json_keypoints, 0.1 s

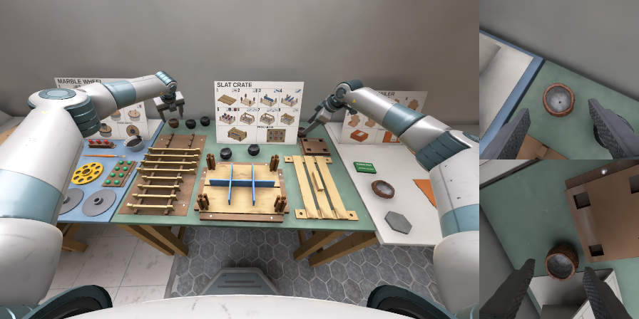R 810 -355 72, 37 18 -91, -84 49 -25, 69. L 886 366 79, 40 28 -87, 56 -83 -1, 84. Base. Head 0 49. Camera 136 0 586, 66 0 -75, 0 -100 0
{"right": {"points": [764.7, -376.2, 181.3, 846.8, -376.4, 83.1, 772.3, -332.7, 61.1]}, "left": {"points": [837.9, 333.4, 183.3, 914.9, 323.3, 78.2, 857.3, 409.6, 78.9]}, "base": [0.0, 0.0, 0.000], "head": [0.000, 0.850]}

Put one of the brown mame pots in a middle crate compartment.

{"right": {"points": [761.4, -374.4, 178.6, 841.4, -378.6, 78.7, 772.0, -325.7, 60.7]}, "left": {"points": [839.6, 333.6, 167.1, 918.4, 324.0, 63.3, 860.5, 410.1, 63.2]}, "base": [0.0, 0.0, -0.001]}
